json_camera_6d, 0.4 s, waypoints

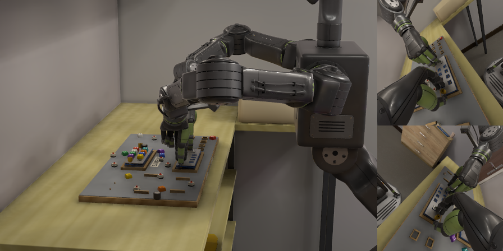R -1 53 1851, 1 97 26, -12 26 -96, 22, tips 15 28 124, 23 65 126, 6 66 125, -10 40 66, -21 39 60. L -21 88 1718, 0 97 26, 0 26 -97, 22, tips 15 -28 124, 24 -65 126, 6 -66 125, -10 -40 66, -22 -39 60. Base. Camera 581, 0 -97 -26
{"right": {"position": [-0.001, 0.053, 1.851], "rotation": [0.993, 0.020, -0.120, -0.121, 0.259, -0.958], "gripper": 0.022, "thumb": [0.015, 0.028, 0.124], "index": [0.023, 0.065, 0.126], "middle": [0.006, 0.066, 0.125], "ring": [-0.010, 0.040, 0.066], "little": [-0.021, 0.039, 0.060]}, "left": {"position": [-0.021, 0.088, 1.718], "rotation": [1.000, 0.002, 0.003, 0.003, 0.255, -0.967], "gripper": 0.022, "thumb": [0.015, -0.028, 0.124], "index": [0.024, -0.065, 0.126], "middle": [0.006, -0.066, 0.125], "ring": [-0.010, -0.040, 0.066], "little": [-0.022, -0.039, 0.060]}, "base": [0.000, 0.000, 0.000]}

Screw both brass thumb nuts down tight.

{"right": {"position": [0.000, 0.054, 1.850], "rotation": [0.928, -0.105, 0.357, 0.372, 0.236, -0.898], "gripper": 0.022, "thumb": [0.015, 0.028, 0.124], "index": [0.024, 0.066, 0.125], "middle": [0.006, 0.065, 0.126], "ring": [-0.010, 0.040, 0.066], "little": [-0.021, 0.039, 0.060]}, "left": {"position": [-0.019, 0.089, 1.718], "rotation": [0.885, -0.126, 0.449, 0.466, 0.219, -0.857], "gripper": 0.022, "thumb": [0.015, -0.028, 0.123], "index": [0.024, -0.066, 0.126], "middle": [0.006, -0.066, 0.125], "ring": [-0.010, -0.040, 0.066], "little": [-0.021, -0.039, 0.060]}, "base": [0.000, 0.000, 0.000]}
